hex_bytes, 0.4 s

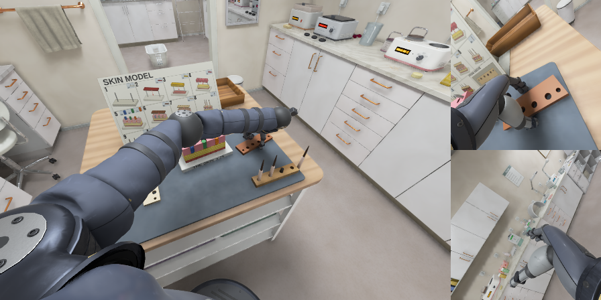R 567 34 17, 59 0 81, 80 11 -59, 96, tips 15 -12 123, 21 106 124, 4 106 125, -13 107 122, -28 104 102. L 128 534 558, 0 100 0, 58 0 -81, 69, tips 15 -5 125, 24 -89 126, 6 -89 125, -10 -40 66, -22 -39 60. Base. Head 25 47. Camera 557, 0 73 69, 100 0 0

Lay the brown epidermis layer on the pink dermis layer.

8008008008008008000008008008008008008008008008008008008008008008008008008008008008009ED7FF75E8017FF89E8008008A1801800800800800800800800800800800800
